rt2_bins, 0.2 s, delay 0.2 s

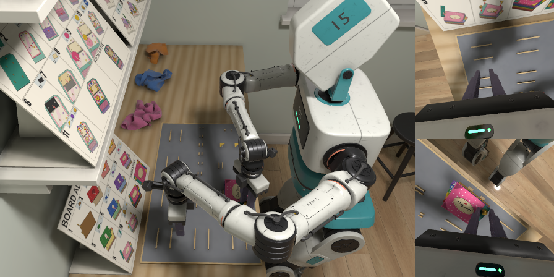R 295 133 860, 0 0 -100, -51 86 0, 26. L 507 246 883, 0 0 -100, 1 -100 0, 27. Base. Camera 417 828 1863, 1 -70 -71, -100 -2 1

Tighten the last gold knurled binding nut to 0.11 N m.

0 128 128 128 128 128 219 203 128 128 128 128 128 128 201 128 128 128
